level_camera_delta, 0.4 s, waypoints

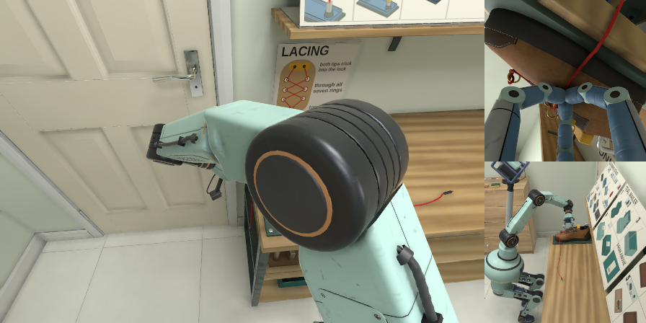R 66 415 367, 88 47 12, -13 -3 99, 0, tips 0 -7 134, 6 4 135, -6 4 133. Base. Head -5 46. Camera 1305, 0 72 70, 100 0 0

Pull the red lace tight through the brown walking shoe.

R485485500500501500500t500507495i493496495m505497497 B501500500 E499500
